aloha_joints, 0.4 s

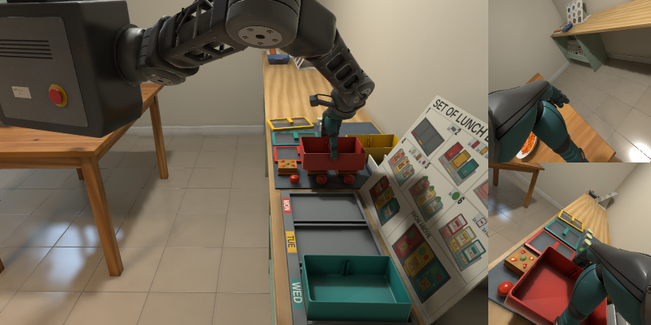R joints 56 130 -87 116 138 -33 -61, 271 -582 111, 1 0 -100, 95 31 1, 96, tips 15 -16 121, 21 107 123, 4 105 126, -13 105 122. L joints 63 112 -55 141 82 -58 39, 380 382 237, 0 0 -100, -100 0 0, 96, tips 15 12 123, 21 -106 124, 4 -106 125, -13 -107 122. Torso joints 320. Base. Camera -616 -674 495, 84 32 -44, 35 -94 -3
[1.099, 1.948, -0.955, 2.461, 1.423, -1.014, 0.679, 1.00, 0.015, 0.012, 0.123, 0.021, -0.106, 0.124, 0.004, -0.106, 0.125, -0.013, -0.107, 0.122, 0.976, 2.267, -1.517, 2.032, 2.409, -0.574, -1.070, 1.00, 0.015, -0.016, 0.121, 0.021, 0.107, 0.123, 0.004, 0.105, 0.126, -0.013, 0.105, 0.122, 0.320, 0.000, 0.000, 0.000]

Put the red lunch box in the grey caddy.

[1.099, 1.948, -0.955, 2.461, 1.423, -1.015, 0.679, 1.00, 0.015, 0.012, 0.123, 0.021, -0.106, 0.124, 0.004, -0.106, 0.125, -0.013, -0.107, 0.122, 1.111, 2.496, -1.709, 2.080, 2.459, -0.691, -1.307, 0.96, 0.014, -0.002, 0.124, 0.020, 0.098, 0.126, 0.004, 0.099, 0.127, -0.013, 0.099, 0.123, 0.320, 0.000, 0.000, 0.000]
